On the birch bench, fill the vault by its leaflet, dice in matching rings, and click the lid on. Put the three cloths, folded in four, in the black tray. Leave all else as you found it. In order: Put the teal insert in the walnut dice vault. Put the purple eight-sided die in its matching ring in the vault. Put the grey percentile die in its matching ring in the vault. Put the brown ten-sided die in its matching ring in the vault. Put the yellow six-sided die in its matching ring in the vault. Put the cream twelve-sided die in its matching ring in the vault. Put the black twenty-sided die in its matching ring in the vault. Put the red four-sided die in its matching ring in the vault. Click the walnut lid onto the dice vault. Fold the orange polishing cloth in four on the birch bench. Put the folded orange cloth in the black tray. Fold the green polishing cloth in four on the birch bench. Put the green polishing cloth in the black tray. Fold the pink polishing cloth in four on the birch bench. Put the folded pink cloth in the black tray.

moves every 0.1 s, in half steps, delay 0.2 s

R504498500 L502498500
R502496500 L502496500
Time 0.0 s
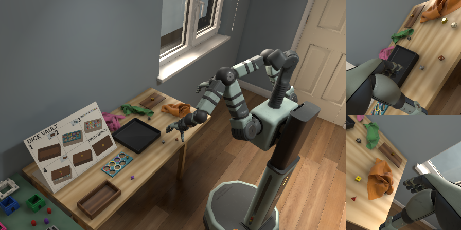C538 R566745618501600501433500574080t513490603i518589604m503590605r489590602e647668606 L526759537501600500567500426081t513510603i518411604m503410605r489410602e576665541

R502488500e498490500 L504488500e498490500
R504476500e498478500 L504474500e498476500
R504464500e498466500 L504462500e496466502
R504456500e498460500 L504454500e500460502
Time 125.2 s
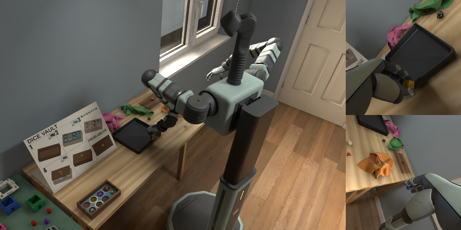C538 R593746664500600500400500508080t513490603i518589604m503590605r489590602e656657621 L493779548500600500591500458012t513474605i521450606m505448605r492465549e487676543

L446500414500466500500e456496446
L444498416500468500500e451490434
L446498416498468500500e453484424
L446500414498466500500
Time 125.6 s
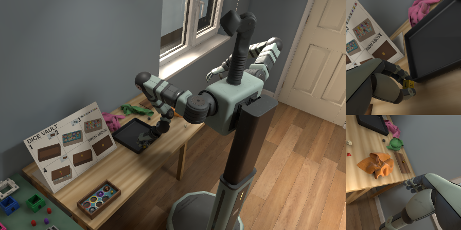C538 R593746664500600500400500508080t513490603i518589604m503590605r489590602e656657621 L481779531500600500598500482012t513474605i521450606m505448605r492465549e479676534

L446500414500466500500
L444498416502466500500
L444500416500466500500
L446500416500466500500
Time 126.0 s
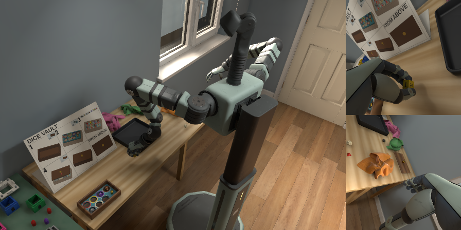C538 R593746664500600500400500508080t513490603i518589604m503590605r489590602e656657621 L470779513500600500600500507012t513474605i521450606m505448605r492465549e470672517

L446498416500466500500
L446498416500466500500
L444498416500468500500
L444498416500468500500
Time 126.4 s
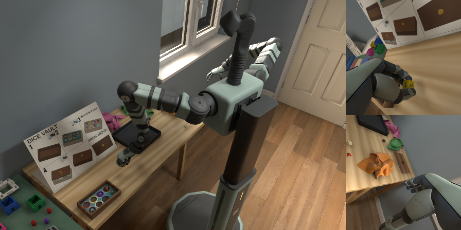C538 R593746664500600500400500508080t513490603i518589604m503590605r489590602e656657621 L458779496500600500595500532012t513474605i521450606m505448605r492465549e466667498

L446500416500466500500
L446500414500466500500
L446498416500466500500
L446498416500466502500e506506454
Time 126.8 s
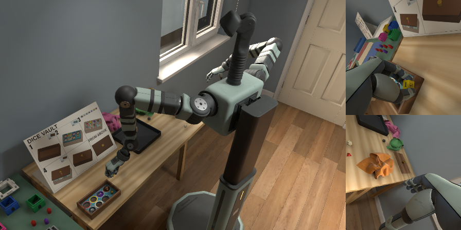C538 R593746664500600500400500508080t513490603i518589604m503590605r489590602e656657621 L446779479500600500584500554012t513474605i521450606m505448605r492465549e466664484

L449504420500468502500
L453514426500472500500
L464524443500480500500
L479532467
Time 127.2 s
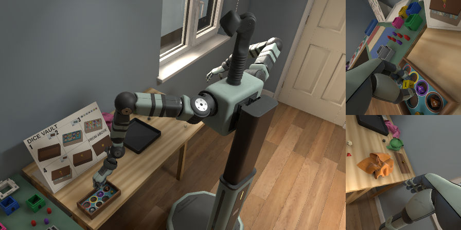C538 R593746664500600500400500508080t513490603i518589604m503590605r489590602e656657621 L434780461500600500569500573012t513474605i521450606m505448605r492465549e467665474

L493526484
L500512494
hold
hold
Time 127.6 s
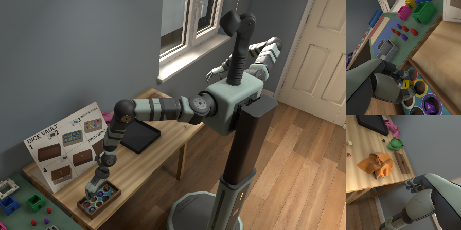C538 R592746664500600500400500508080t513490603i518589604m503590605r489590602e656657621 L429786453500600500562500578012t513474605i521450606m505448605r492465549e467672472

hold
hold
L502498502
hold
hold
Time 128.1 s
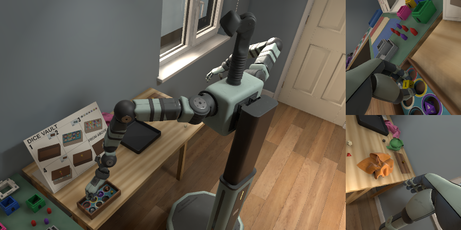C538 R592746664500600500400500508080t513490603i518589604m503590605r489590602e656657621 L429786453500600500562500578012t513474605i521450606m505448605r492465549e467673472

hold
L502502500
L500504502t501492498i498506498m500504498r500499499
L498506504
L498508504
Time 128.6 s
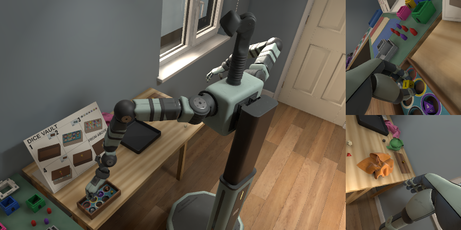C538 R593746664500600500400500508080t513490603i518589604m503590605r489590602e656657621 L429786454500600500562500578012t513474605i521450606m505448605r492465549e467673472

L498508502
L500508502
L500508500
L502506498
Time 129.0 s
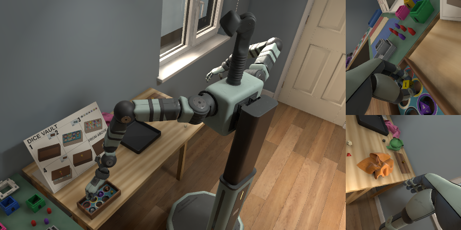C538 R592746664500600500400500508080t513490603i518589604m503590605r489590602e656657621 L428788454500600500562500578012t513474605i520450606m505448605r492464548e466675474

L502504500
L502504500
hold
L502504498
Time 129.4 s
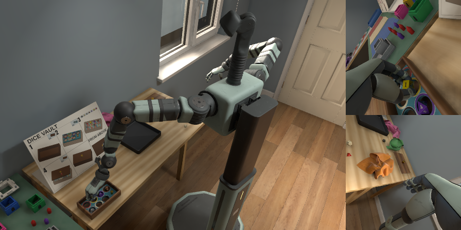C538 R592746664500600500400500508080t513490603i518589604m503590605r489590602e656657621 L428789454500600500562500578012t513474605i520450606m505448605r492464548e466676474

hold
L500504500
L500504500
hold
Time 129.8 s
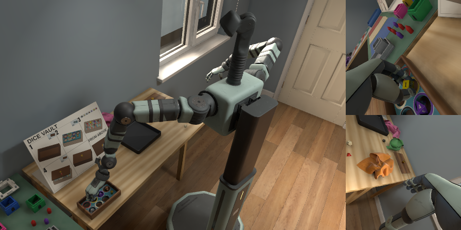C538 R592746664500600500400500508080t513490603i518589604m503590605r489590602e656657621 L428790454500600500562500578012t513474605i520450606m505448605r492464548e466677475

L502502498
L502504498
L502504500
L502504500
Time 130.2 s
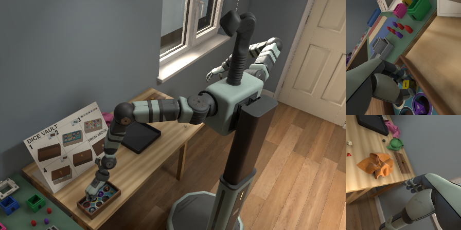C538 R592746664500600500400500508080t513490603i518589604m503590605r489590602e656657621 L428791455500600500562500578012t513474605i520450606m505448605r492464548e466678475

L502498498
L502498498
hold
hold
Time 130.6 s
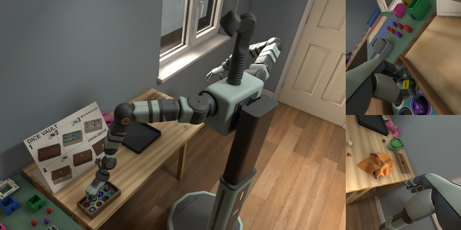C538 R593746664500600500400500508080t513490603i518589604m503590605r489590602e656657621 L428792455500600500562500578012t512474605i520450606m505448605r492464548e466679475

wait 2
Lt500493498i499504499m500502499
Lt500498500i500501500m500501500
Lt500501500i500499500m500499500
hold
